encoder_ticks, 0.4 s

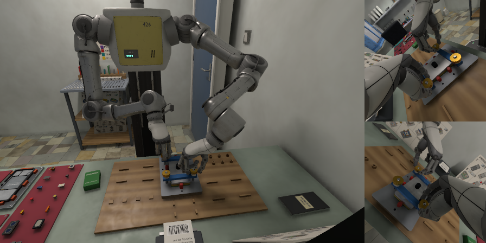R joints 18 5 -63 105 -13 -87 56, 465 83 79, 0 0 -100, 98 21 0, 25, tips 15 30 134, 26 70 135, 6 71 135, -11 44 69. L joints 47 50 -64 93 99 -56 -63, 577 187 79, 0 0 -100, 17 99 0, 27, tips 15 -28 134, 25 -70 135, 7 -72 135, -11 -44 70. Torso joints 841. Base. Camera 1088 63 544, -88 14 -45, 15 99 1
2247,2102,1333,3237,1896,1061,2691,25,15,30,134,26,70,135,6,71,135,-11,44,69,2587,2617,1321,3107,3174,1407,1336,27,15,-28,134,25,-70,135,7,-72,135,-11,-44,70,841,0,0,2048

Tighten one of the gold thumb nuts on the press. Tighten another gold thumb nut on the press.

2347,2244,1301,3303,2179,1249,2420,24,15,30,133,26,70,135,6,70,135,-11,44,72,2485,2667,1321,3255,2786,1589,1937,25,15,-30,134,26,-70,135,7,-69,135,-11,-44,71,841,0,0,2048
